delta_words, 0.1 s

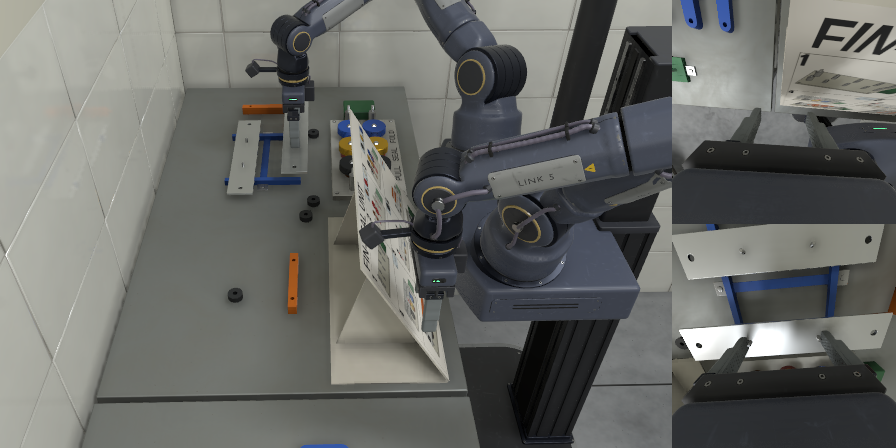R -89 810 1275, 0 100 0, -3 0 100, 105. L 134 716 653, 0 100 0, -3 0 100, 65. Base. Camera 1759, 0 65 76, 100 0 0

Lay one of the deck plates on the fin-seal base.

R right 43 up 18 away 1 tipaway 0 close 10 L right 0 B500500500
